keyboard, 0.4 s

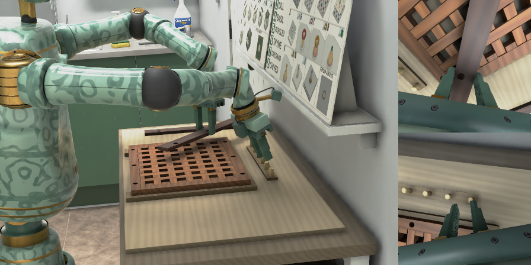R 135 529 1595, 32 93 17, 46 0 -89, 22. L -10 527 1840, -1 100 1, -78 -1 63, 36. Base. Camera 606, -2 28 96, 100 5 0

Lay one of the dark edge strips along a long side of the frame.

R> d16 f11 s3 q2 j1 L> d32 s67 q23 x10
